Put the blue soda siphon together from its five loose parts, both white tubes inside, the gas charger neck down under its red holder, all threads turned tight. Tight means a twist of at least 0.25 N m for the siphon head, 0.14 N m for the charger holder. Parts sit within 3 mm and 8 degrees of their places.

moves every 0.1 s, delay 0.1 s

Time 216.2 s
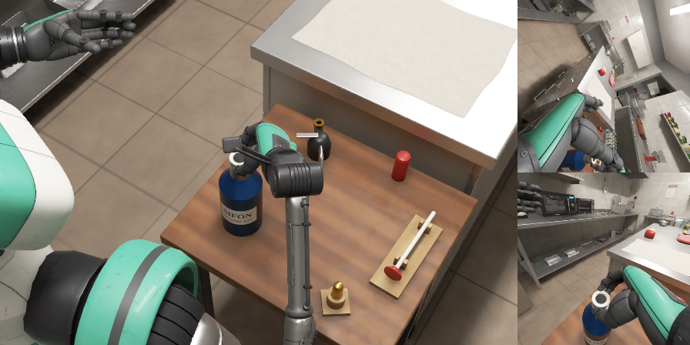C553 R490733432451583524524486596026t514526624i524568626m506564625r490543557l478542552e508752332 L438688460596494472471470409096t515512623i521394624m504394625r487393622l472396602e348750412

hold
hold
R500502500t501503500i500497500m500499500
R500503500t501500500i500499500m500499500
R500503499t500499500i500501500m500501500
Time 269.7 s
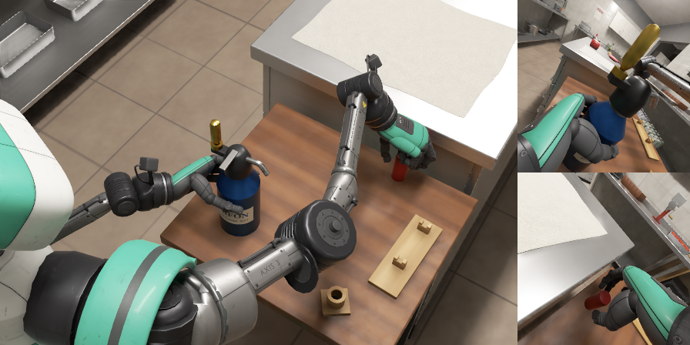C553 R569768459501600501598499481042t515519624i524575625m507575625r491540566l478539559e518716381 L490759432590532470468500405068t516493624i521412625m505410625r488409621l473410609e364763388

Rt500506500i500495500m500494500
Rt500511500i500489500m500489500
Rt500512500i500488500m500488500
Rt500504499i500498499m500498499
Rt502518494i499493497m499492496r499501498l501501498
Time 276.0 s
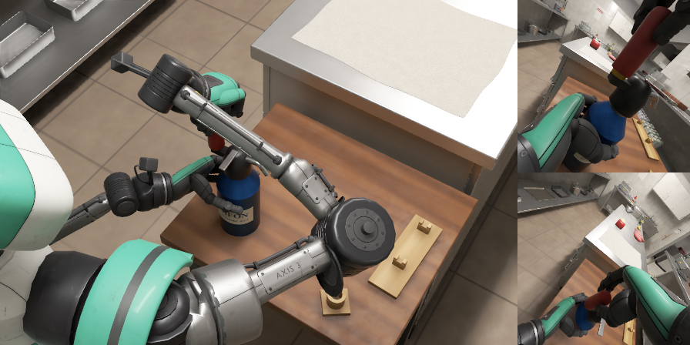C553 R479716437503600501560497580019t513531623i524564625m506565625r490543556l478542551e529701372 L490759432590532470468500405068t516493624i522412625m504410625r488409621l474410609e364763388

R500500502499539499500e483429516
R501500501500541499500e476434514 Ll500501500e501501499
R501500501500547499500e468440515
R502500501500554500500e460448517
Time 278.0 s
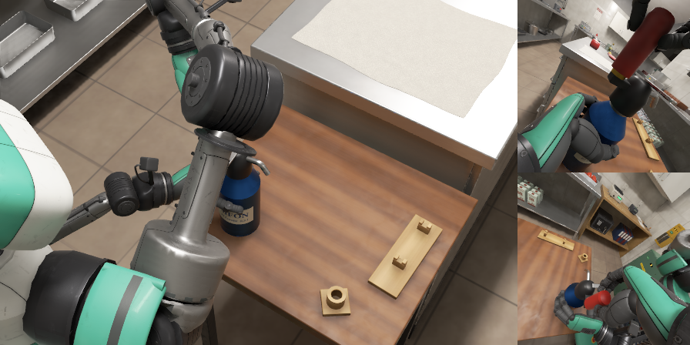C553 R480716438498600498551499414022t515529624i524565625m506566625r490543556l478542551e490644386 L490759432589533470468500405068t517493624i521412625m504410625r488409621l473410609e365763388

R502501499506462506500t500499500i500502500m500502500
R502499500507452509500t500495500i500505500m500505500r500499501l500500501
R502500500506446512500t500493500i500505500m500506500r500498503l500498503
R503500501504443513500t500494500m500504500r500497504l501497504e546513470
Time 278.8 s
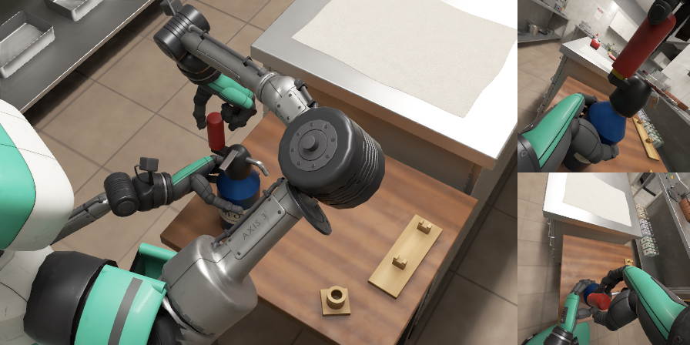C553 R480716438473595486586530542037t515521624i524572625m506573625r490541563l478540557e518649366 L490759432590533470468500405068t516494624i522412625m505410625r488409621l473409609e364763387

R497501503499442501500r500500502
R497501502499442500500r500500502l501500501e513516493
R497500501499442500500
R497500500499442501500
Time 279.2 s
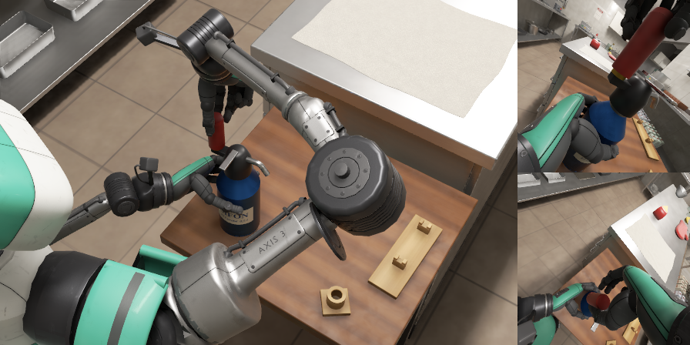C553 R480716439493595468525533591036t515521624i524572625m506573625r490540566l479540559e525657362 L490759432590532470468500405068t516493624i522412625m505410625r488409621l473409609e364763387

R497500500500443501500l500499501e508516501
R497501499500442501500
R497500498499442501500e502514509
R497501497499442501500
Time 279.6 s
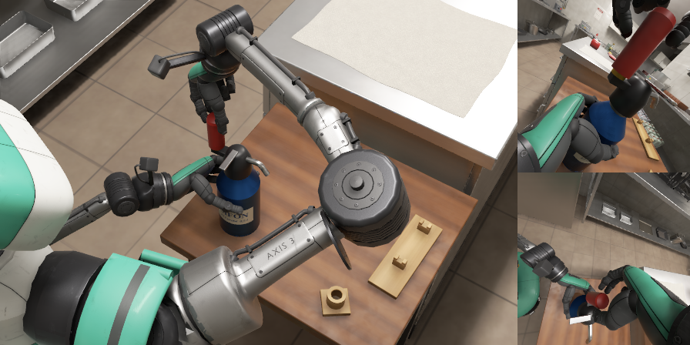C553 R479716439519594473448533579036t515521624i524572625m506573625r490540566l478539560e529664362 L490759432590532470468500405068t516493624i522412625m505410625r488409621l473409609e364763387

R498500498500442501500e497510514
R499500497500441500500
R500500497500441500500e493506517
R500501497499442500500
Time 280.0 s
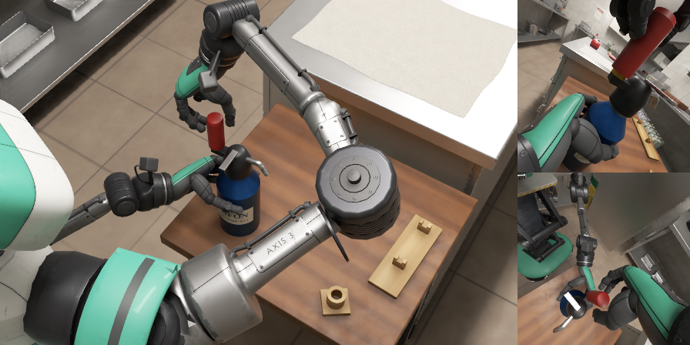C553 R479716438533594497406533512036t515521624i524572625m506573625r490540566l478539560e528668368 L490759432590532470468500405068t516493624i522412625m505410625r488409621l473409609e365763387

R501500497499442500500e491503516
R502501497499442500500e490500515
R502500497499444500500
R502500498499455500500e493499509
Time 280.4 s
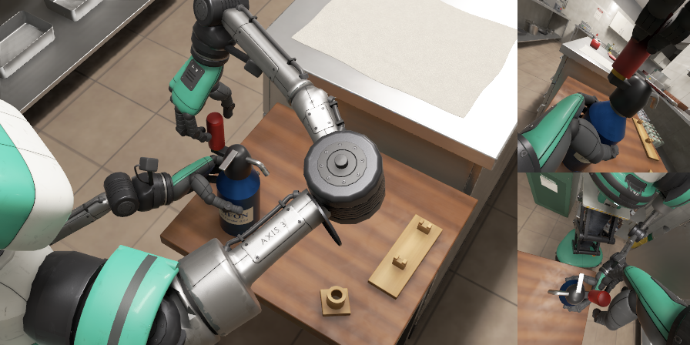C553 R479716438524594522429533438036t515521624i524572625m506573625r490540566l478539560e524670374 L490759432590532470468500405068t516493624i522412625m505410625r488409621l473409609e364763387

R502500499500470500500
R501499500500484500500
hold
R500500501500498500500
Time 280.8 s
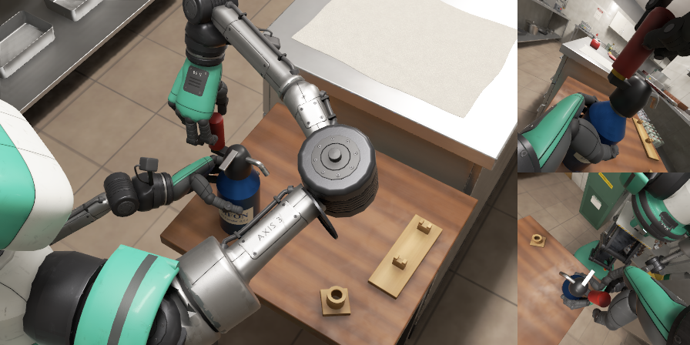C553 R480716437514595530458533415036t515521624i524572625m506573625r490540566l478539560e523670377 L490759432590532470468500405068t516493624i522412625m505410625r488409621l473409609e365763387

hold
hold
hold
R500499499498501500500t500505500i500495500m500494500
R500499498497502501500t500511500i500490500m500489500
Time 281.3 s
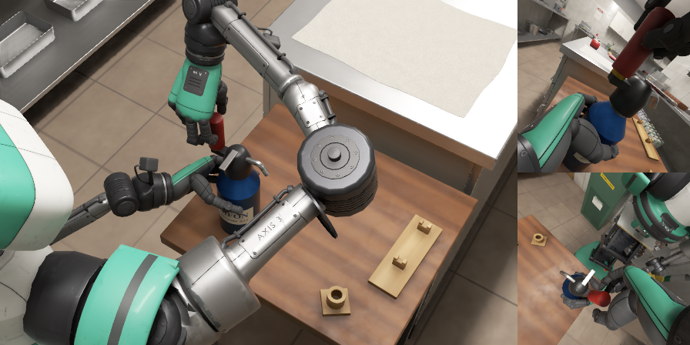C553 R479716438513595530458532415036t515521624i524572625m506572625r490540566l478539560e522670377 L490759432590532470468500405068t516493624i522412625m505410625r488409621l473409609e364763387

R500499498498504501500t501505499i499498500m500498499r500500499
R500500500500508501500t502519495i498492498m500492497r500500497l501501498
R499500501500514500500t504535486i498485495m499485493
R499500501500522500500t505541480i498479492m499480491r500500497l501500497
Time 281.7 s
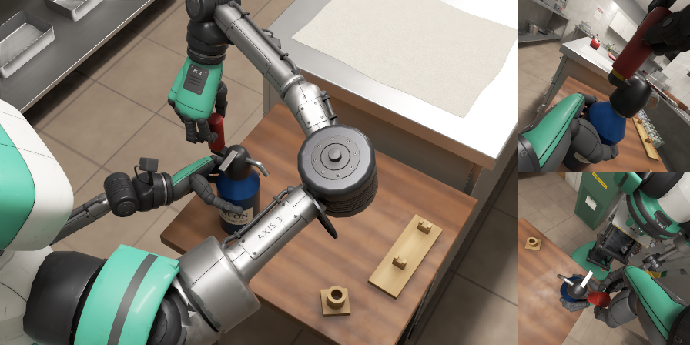C553 R479716437515595526451530418024t515528624i523566625m506567625r490540565l479539559e523670377 L490759431590532470468500405068t515494624i522412625m505410625r488409621l473409609e364763387

R498500501501533500500m499479490r500500497l501500497e505497492
R498500501501543500500t506541479i496479492m499477489r500500497
R499500502501551499500m499477490r500500497l500500498e509494483
R499500503501557499500r500500497l500500498
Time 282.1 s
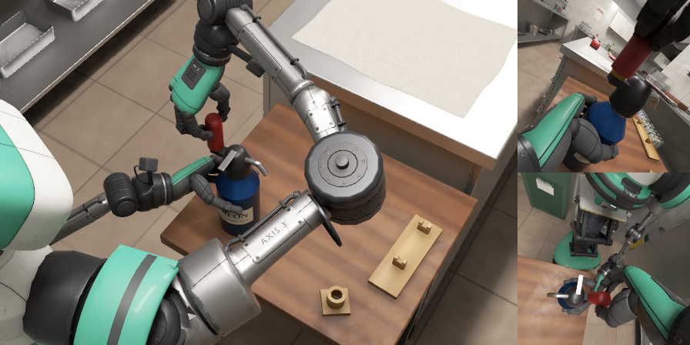C553 R479716437525596515416529454021t514530624i524565625m504567625r490540561l479539555e525670374 L490759432590532470468500405068t515493624i522412625m505410625r488409621l473409609e364763387

R500500504501560499500l500500498
R501500504501560499500r500501497l500501498e508491479
R502500503501560499500e505487480
R502500503501560499500
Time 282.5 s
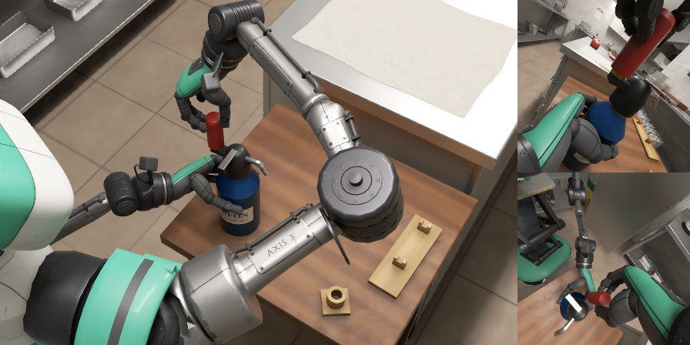C553 R479716438528596490411530534021t514530624i523565625m503566625r490541558l479540553e528668366 L490759432590532469468500405068t516493624i522412625m505410625r488409621l473409609e364763388

R503500502500560499500i497478492r500501499l500501499e500486486
R503500502500561498500
R503500501500561498500e493480494 Lt503452488m499515498l501501500
R503500501500560499500r499501499l500501499
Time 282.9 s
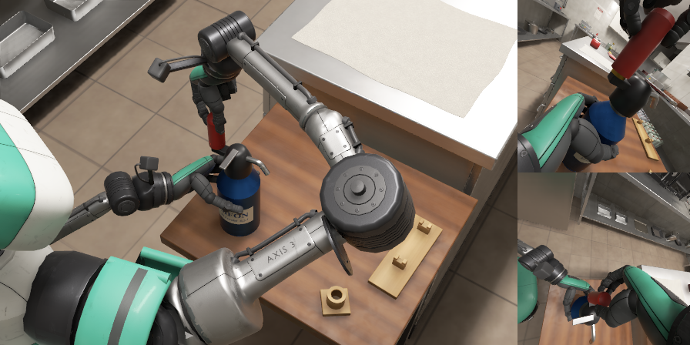C553 R479716438513596474460529587021t514530624i523566625m503566625r490541557l478541552e529662359 L491759432590532469468499405068t516493624i521412625m505410625r488409621l473409609e365763388

R504500500499560499500e486478503
R504500499499561499500e482477507
R503500498499561500500e485486512
R502500498499560500500
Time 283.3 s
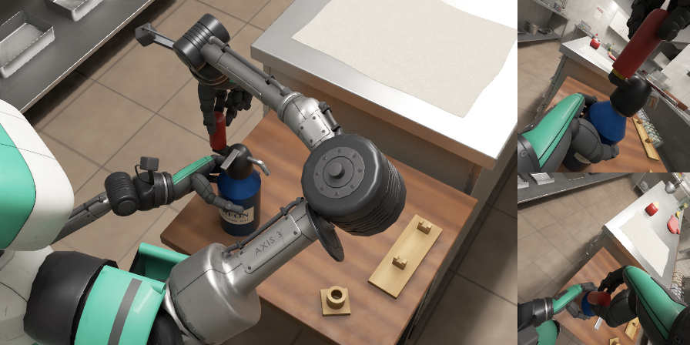C553 R480716438485596475551529581021t514530624i523566625m503566625r490542556l478542551e524653359 L491759432589532469468500405068t516493624i522412625m504410625r488409621l474410609e365763388

R502501498499560500500
R501501497499561500500
R500501496499561500500e481489516
R500500497499560501500e481490515 Lm500515498l499500500
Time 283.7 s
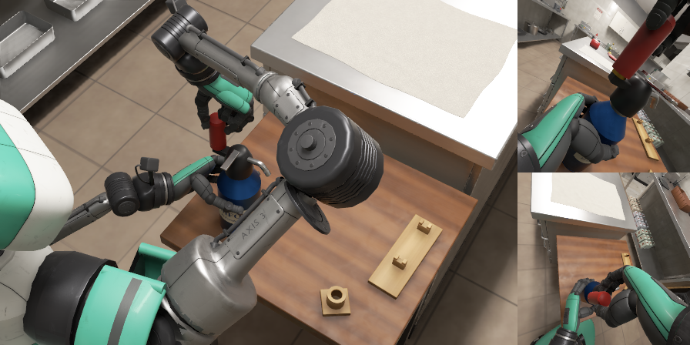C553 R480716437471596496595529512021t515530624i523566625m503566625r490542556l478542551e518649366 L491759431589533469468500405068t516494624i522412625m504410625r488409621l474410609e365763388

R499500497500560501500
R499500497500558501500t505540479r500501500
R499500498500547501500e488494507
R499501498500533501500e476479499
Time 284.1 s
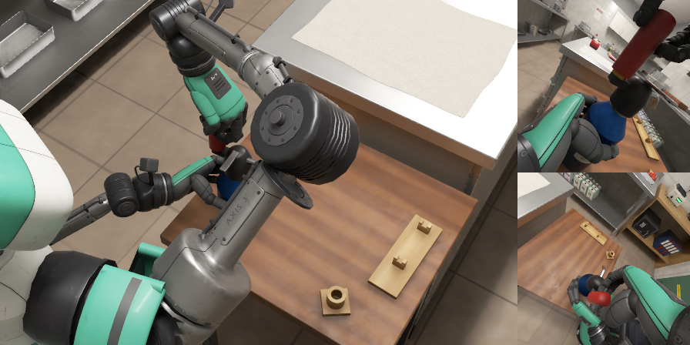C553 R480716437478596519572529437021t514530624i523566625m503566625r490543556l478542551e511646372 L491759431590533470468500405068t516494624i522412625m504410625r488409621l474409609e365763387

R499500499501518501500e477479496
hold
hold
Rt504541479
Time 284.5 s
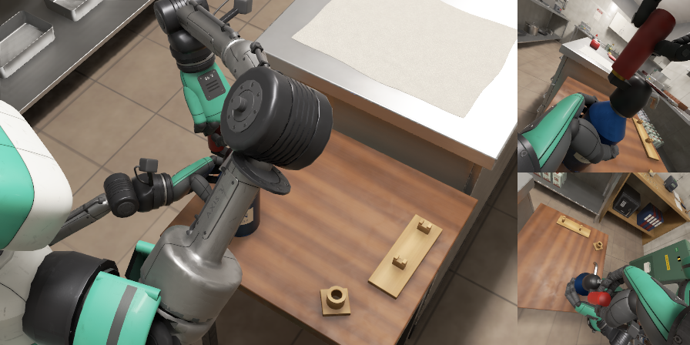C553 R480717437483596523555529422021t514529624i523565625m503566625r490543556l478542551e503640372 L490759431590532470468500405068t516494624i522412625m504410625r488409621l473409609e365763387

Rt503532486i498483494m502483492
R500500500501499501500t501511497i499494499m501494498
R500500500501496501500t500499500i500501500m500501500e507504499
R501500501501491501500t500499500e511507499
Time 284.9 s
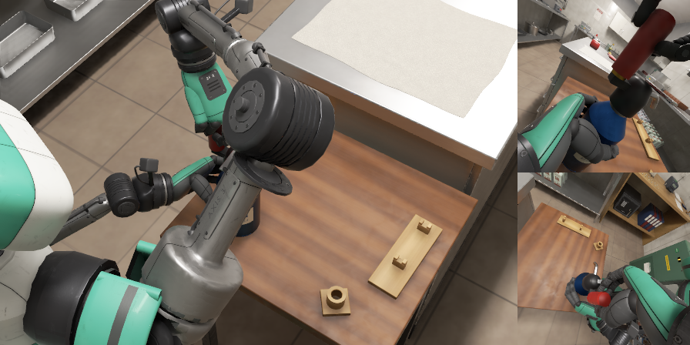C553 R480717437482596523556529423023t514528624i523566625m504566625r490543556l478542551e503640372 L490759431590533470468500405068t516494624i522412625m504410625r488409621l473409609e365763387

R502500501500484500500t500499500i500502500m499503500
R502500501500473500500t500499500i500502500m499503500
R501500501500462500500t500495499i500506500m500506500r500499501l500499501e517511495
R501500502500453500500t499494499i500505500m502504500r500500503
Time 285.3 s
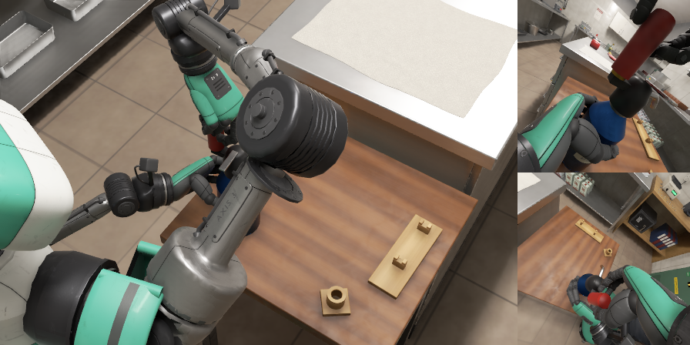C553 R480717437475595517577530443029t515525624i523568625m503569625r490543556l478542551e507642371 L490759431590532470468500405068t516494624i522412625m504410625r488409621l473409609e364763387

R501500503500447501500t500496500i500502500r500499504l501498505
R500499504500444501500t500499501m502500500r500498507l501499503e523516489
R499500503500444500500l501499506e524519489
R499500503500444500500t500501500m501500500r500499504
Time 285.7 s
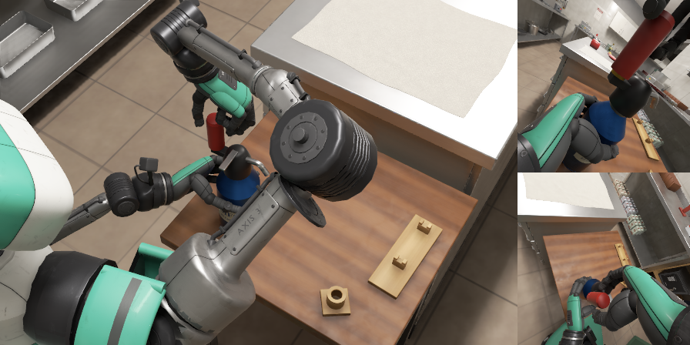C553 R480716438470595494594530514037t515520624i523572625m505572625r490541562l478540555e516648368 L490759432590532470468500405068t516494624i522412625m504410625r488409621l473409609e364763387

R499500503500444500500t500501500i500501500r500500502l501499504e518514486
R498500502500444500500r500500502
R497500501500443500500l500500501
R497500501500443501500e514516490
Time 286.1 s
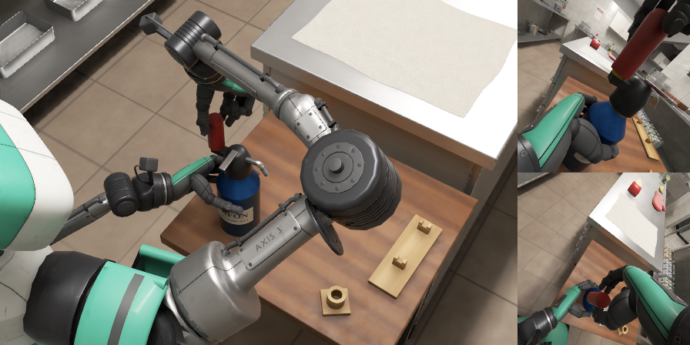C553 R480716438485595474554530579036t515521624i523572625m506572625r490540566l479539559e524655363 L490759432590532470468500405068t516493624i522412625m504410625r488409621l473409609e364763387

R497501501500444501500
R497500500500444501500 Lm501515498r501508500l498501500
R497500500500444501500e507516501
R497500499500443501500
